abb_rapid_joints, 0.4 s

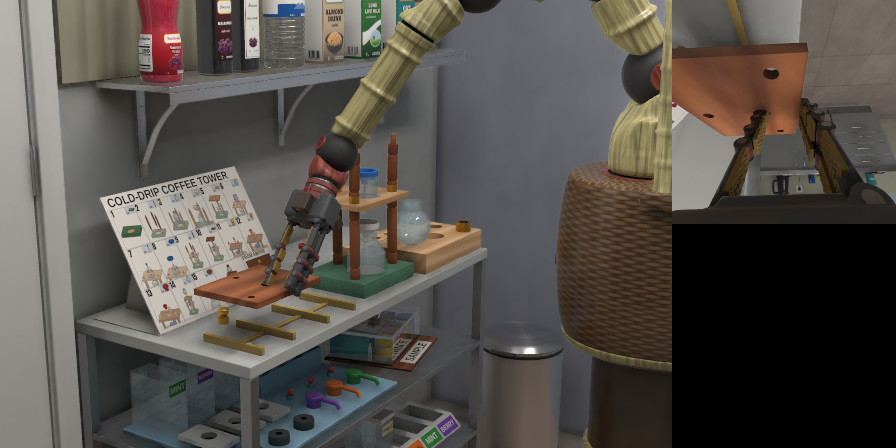R joints -25 31 54 61 76 35 -124, 609 434 119, 8 64 -76, -99 12 0, 42. Torso joints 278. Base. Camera -282 1963 657, 44 -87 -24, -89 -45 0
MoveAbsJ [-24.6,31.3,53.7,61.2,75.8,34.6,-124.1], vmax, fine, tool0;
g_MoveTo 42.5;
Set_torso [277.7];
Set_base [0.0,0.0,0.0];

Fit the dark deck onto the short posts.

MoveAbsJ [-19.5,19.6,52.6,70.7,68.0,38.9,-120.6], vmax, fine, tool0;
g_MoveTo 34.4;
Set_base [-0.2,-0.1,0.0];
